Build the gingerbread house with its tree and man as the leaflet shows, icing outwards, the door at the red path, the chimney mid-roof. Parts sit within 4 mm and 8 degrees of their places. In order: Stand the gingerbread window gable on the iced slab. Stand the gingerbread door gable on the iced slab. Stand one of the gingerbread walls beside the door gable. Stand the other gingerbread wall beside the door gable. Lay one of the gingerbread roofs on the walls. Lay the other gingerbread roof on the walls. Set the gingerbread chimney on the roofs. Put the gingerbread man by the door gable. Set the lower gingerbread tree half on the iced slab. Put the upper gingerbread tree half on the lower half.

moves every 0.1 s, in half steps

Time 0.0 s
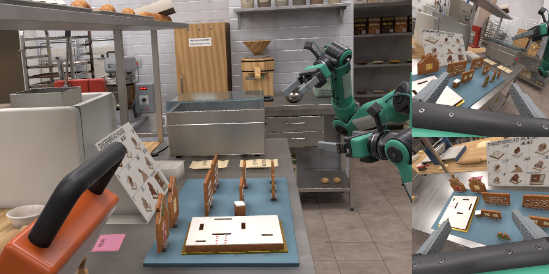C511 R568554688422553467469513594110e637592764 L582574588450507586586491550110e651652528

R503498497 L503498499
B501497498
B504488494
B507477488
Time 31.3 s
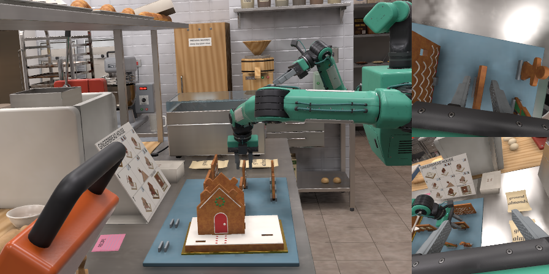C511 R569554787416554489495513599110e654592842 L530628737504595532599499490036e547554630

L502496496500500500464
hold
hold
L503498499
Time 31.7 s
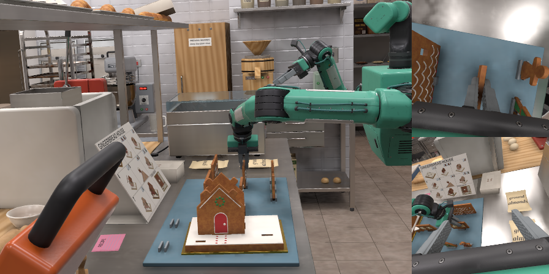C511 R569554787416554489495513599110e654592842 L530627737504595532599499490008e547554630

hold
L503494499
L501490498
L502482496
L502476496
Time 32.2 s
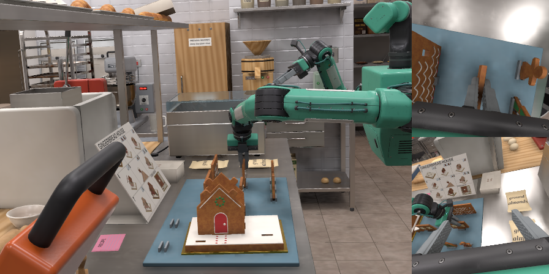C511 R568554787416554489495513599110e654592842 L530626737504595532599499490008e547553630

L503470497
L503468497e503480499
L501472498
L501480498
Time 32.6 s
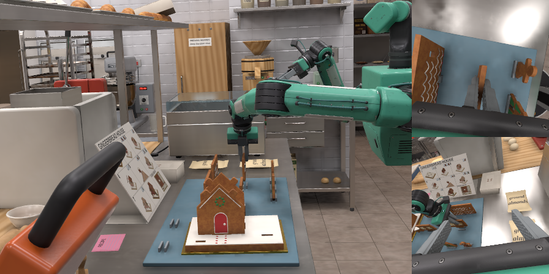C511 R569554787416554489495513599110e654592842 L530620737504595532599499490008e548549629

L503490499
hold
L502496496
hold
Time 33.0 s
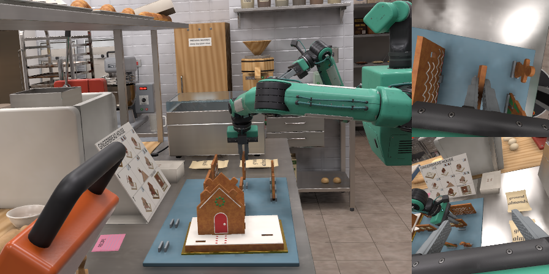C511 R568554787416554489495513599110e654592842 L530619737504595532599499490008e548548629

hold
L503498499
hold
L503498499
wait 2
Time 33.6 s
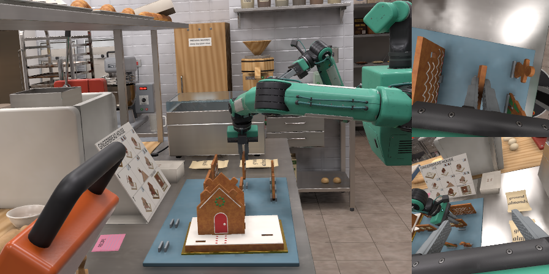C511 R569554787416554489495513599110e654592842 L531619737504595532599499490008e548548629

L502488486
L502474470500498500500
L503458453
L503448440500498500500
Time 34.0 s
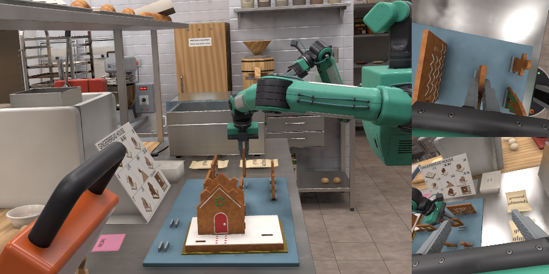C511 R568554787416554488495513599110e654592842 L530614731503595532600499491008e548545623

L503442429500496500500
L502438422500496500500
L502438418500496500500
L503444414e521470424
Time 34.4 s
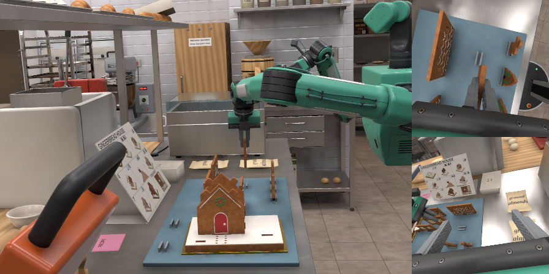C511 R569554787416553488495513599110e654592842 L530601715502594533600500494008e551538606

L504450412498496499500
L503454409498496499500
L503462405501496498500
L503470401501496498500
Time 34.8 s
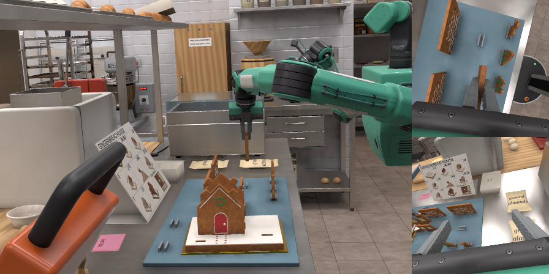C511 R569554787416553488495513599110e654592842 L531591695501594533600500497008e557534587

L503478401498496499500
L504488399498496499500e541502422
L502498398500494500500e546506422
L502506398500494500500
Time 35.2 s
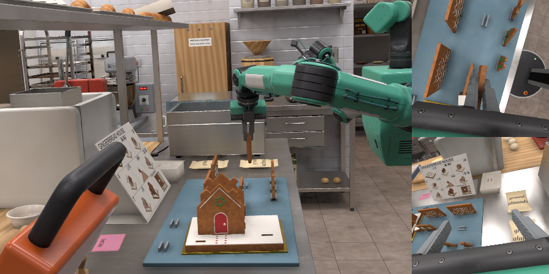C511 R568554787416553488495514599110e654592842 L531588673500594533600500501008e567535569

L503514401498496499500
L502522402498496499500
L501530404500496500500
L502538407500496500500e553528440
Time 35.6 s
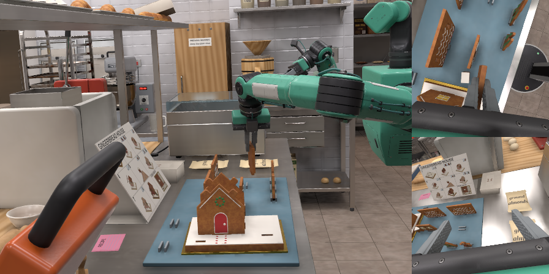C511 R568554787416554488495513599110e654592842 L531593651499594533600500504008e578541552

L502546411500496500500
L503550416500496500500
L504556418498496499500
L502558422498496499500
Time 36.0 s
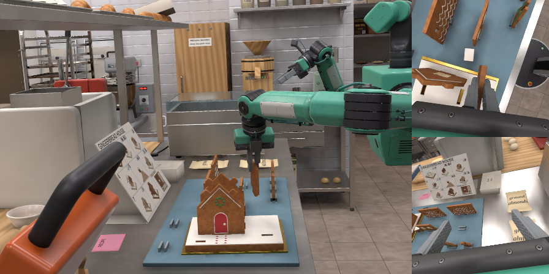C511 R569554786416554489495513599110e654592842 L531605632498594533600499507008e590549541

L501554430500496500500
L500546441500496500500
L492538459
L484530477e497504501
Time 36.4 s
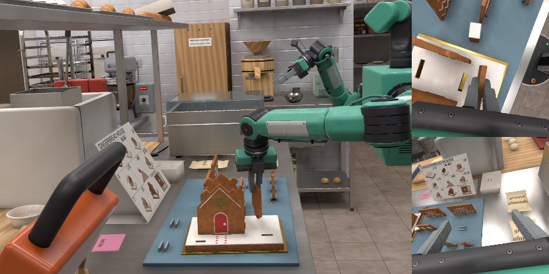C511 R569554786416554489495513599110e654592842 L530616619498594533600499510008e597554536

L482520492e488496508
L486512498
L493504501
L500500500
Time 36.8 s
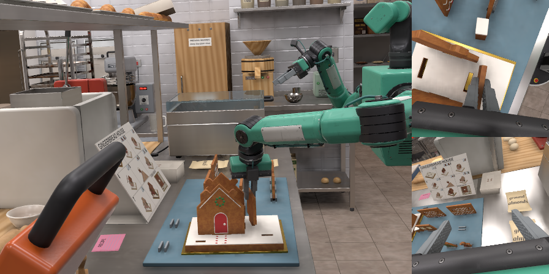C511 R568554787416554489495513599110e654592842 L526619618498594533600499510008e595554537

hold
hold
hold
L498496499499502502500
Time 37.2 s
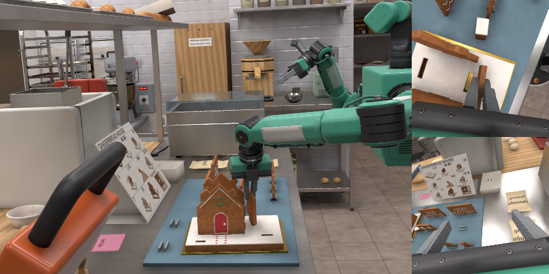C511 R568554786416554489495513599110e654592842 L526619618498594533600499509008e595554537

L494496499499504502500
L491498500500506500500
L493500501500508500500
L493500501500508500500
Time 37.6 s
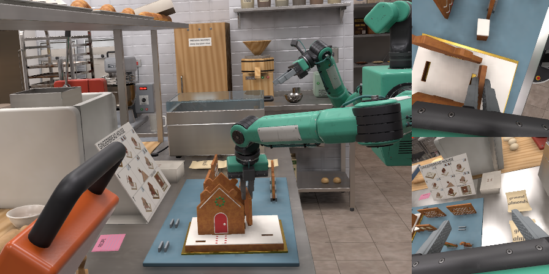C511 R568554786416554489495513599110e654592842 L524620618499595533600500504008e594554538

L495500502500508500500
L497500503500506500500
L497500501500504500500
L496500500499506502500
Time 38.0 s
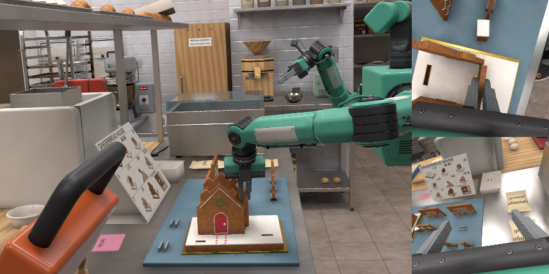C511 R568554786416554489495513599110e654592842 L523620619501595533600500500008e592554539

L494502499499508502500
L494502499500506500500
L496504500500504500500
L498506499
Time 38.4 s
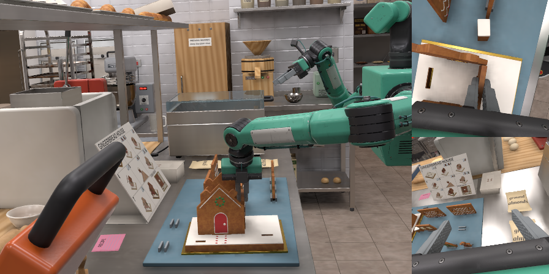C511 R568554786416554489495513599110e654592842 L521621619502595532600500495008e590554540

L501508498500502500500
L503508499
L503508499
L503508499
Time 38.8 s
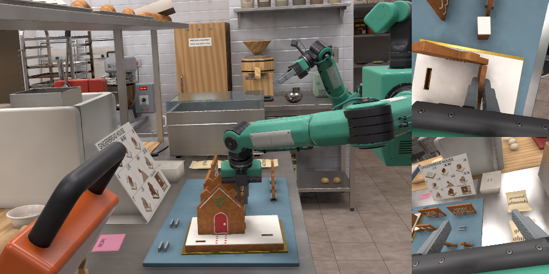C511 R568554786416554489495513599110e654592842 L521623619502595532600500495008e590555541

L503508499
L502508501
L502504501
L503500499
hold
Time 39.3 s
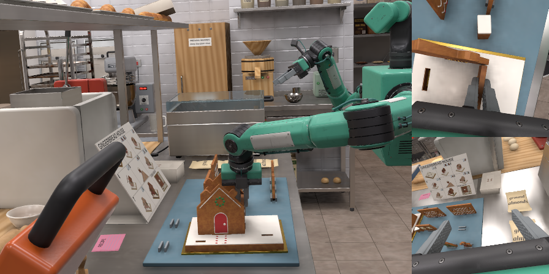C511 R569554787416554489495513599110e654592842 L521625619502595532600500495008e589556541

hold
L503502499500500500511
hold
hold
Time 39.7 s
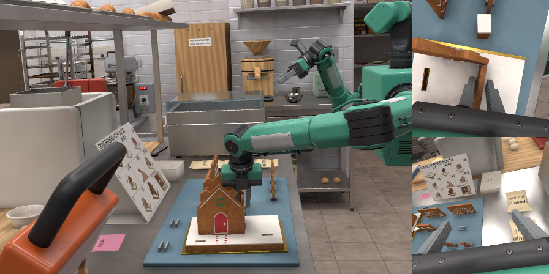C511 R568554786416554489495513599110e654592842 L521626619502595532600500495019e590556541

hold
L503490499
L502478496
L502462495
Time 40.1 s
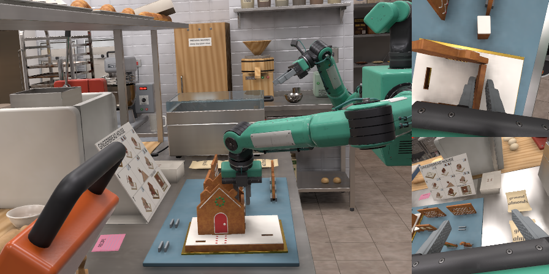C511 R568554786416554489495513599110e654592842 L521622618502595533600500495019e590555540

L502448495
L502436496500500500517
L503422503e501470503
L503418523
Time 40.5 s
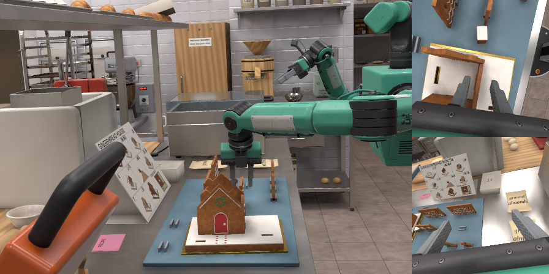C511 R568554786416554489495513599110e654592842 L521607619502594533600500495036e591551540

L505426553
L505444577500502500500
L505468592
L506486599502502501500
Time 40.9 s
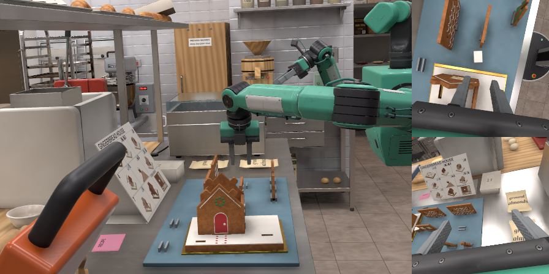C511 R568554787416554489495513599110e654592842 L522597636502595533600500494036e584545547

L507500602e445480554
L507512602503502499500
L509524598503504499500
L508538591
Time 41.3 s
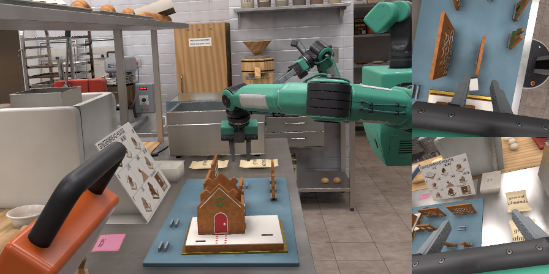C511 R568554787416554489495513599110e654592842 L523601659504594533600499492036e571543559

L505554581
L506560570502502501500e458518554
L504556554e466518546
L503546537e477518531
